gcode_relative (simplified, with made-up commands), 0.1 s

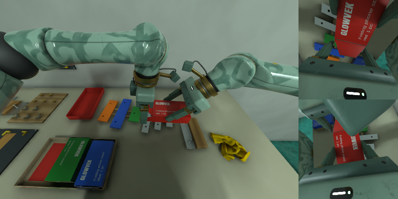R 442 -65 962, 1 69 -72, 100 -2 0, 76. L 442 21 954, -1 8 -100, -100 0 1, 88. Base. Camera 210 1 1238, 71 1 -71, 1 -100 0

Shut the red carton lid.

T1 G91 G1 X0.0 Y0.0 Z0.0 A0.0 B0.0 C0.0 S66.8
T2 G91 G1 X0.2 Y0.0 Z-1.2 A-0.5 B0.3 C0.0 S84.9
